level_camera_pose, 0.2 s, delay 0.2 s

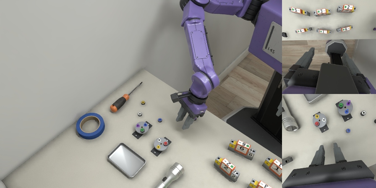R 101 925 605, -32 93 -17, -47 0 88, 31. L 417 755 478, 0 100 0, -56 0 83, 94. Camera 985, -5 78 63, 100 6 0
R525731401468593483453500588031 L604689369500600500444500583094

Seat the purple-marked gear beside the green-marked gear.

R537736414460591486467500594031
